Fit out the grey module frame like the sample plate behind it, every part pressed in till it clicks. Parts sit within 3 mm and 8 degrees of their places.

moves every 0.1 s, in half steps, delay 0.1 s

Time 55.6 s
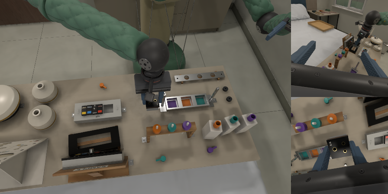C561 R504650328501599487400501496047e402588412 L604602346422518440440505580110e674677468

R439506521502540500500
R441508521500538500500
R443510521500538500500
R441512521500538502500
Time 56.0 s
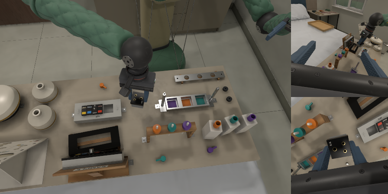C561 R491652332498599488403501526047e393591419 L604602346422518440440505580110e674677468

R443512521500538502500e478506519
R445514520500538500500
R445518520500538500500
R447524522502538500500
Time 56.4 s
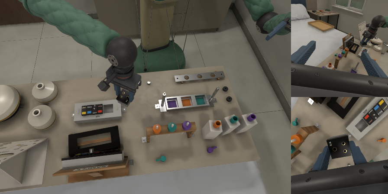C561 R480656336494599489413501549047e388592424 L604602346422518440440505580110e674677468

R449524520500538500500
R449528518500538500500
R451532518500538500500
R456536517500538500500
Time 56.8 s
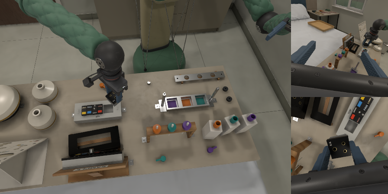C561 R468662340492599491431501572047e382596431 L604602346422518440440505580110e674677468

R460540515500538500500
R466542514500536500500e500508500
R472548513500536500500
R476552511500538500500
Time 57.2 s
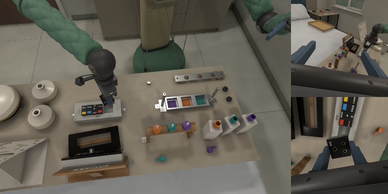C561 R460672342490599494454501589047e378599435 L604602346422518440440505580110e674677468

R481554510500538500500
R487550508500534500500
R493544505500528500500
R500538504500520500500
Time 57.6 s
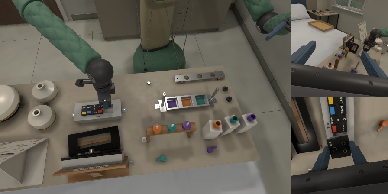C561 R456685344489599497479500598047e377602436 L604602346422518440440505580110e674677468

R502530504500514500500
R502516504
hold
hold
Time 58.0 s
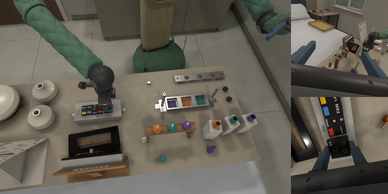C561 R456691344488599498488500599047e378604435 L604602346422518440440505580110e674677468

hold
R502498502
R504504502500502502500
R506512503
R504520502
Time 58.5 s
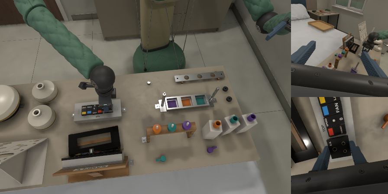C561 R456692344488599499489500599047e379604434 L604602346422518440440505580110e674677468

R500524502
R500524502
R500520502
R502520502
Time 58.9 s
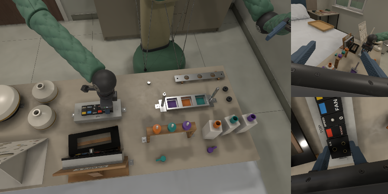C561 R456698344488599499489500599047e379605433 L604602346422518440440505580110e674677468

R502516502
R500516502
R500520502
R500524502
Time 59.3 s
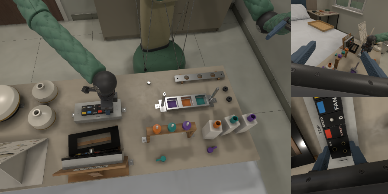C561 R456700344488599498489500599047e380606432 L604602347422518440440505580110e674677468

R500526502
hold
hold
R500514504
R500504504500500500513
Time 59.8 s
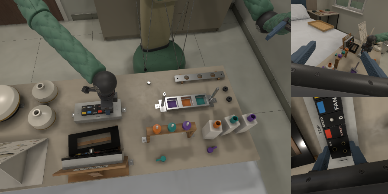C561 R456700344488599498489500599047e380606432 L604602346422518440440505580110e674677468

R500502504
hold
hold
R502494504
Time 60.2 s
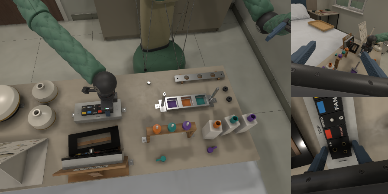C561 R456700344488599499489500599060e380607433 L604603346422518440440505580110e674677468

R500476504500498504500
R494458497499498510500
R485458474496498518500
R474468450495496526500
